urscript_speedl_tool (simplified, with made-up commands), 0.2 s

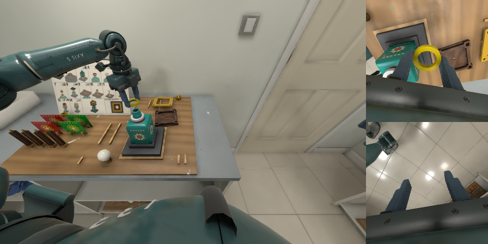R 425 205 184, -1 100 1, 64 0 77, 63. L -213 285 438, 0 100 1, 43 -1 90, 48. Base. Head 12 43. Camera 478, 0 68 73, 100 0 0

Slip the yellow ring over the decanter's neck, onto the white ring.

right: speedl(in_tool([0.000, 0.000, 0.000, 0.00, 0.00, 0.00]), a=5)
right: rq_move(110)
left: speedl(in_tool([-0.116, -0.092, -0.150, 0.00, -0.02, -0.02]), a=5)
left: rq_move(167)
set_base([0.000, 0.000, 0.00])
set_head([0.00, 0.00])
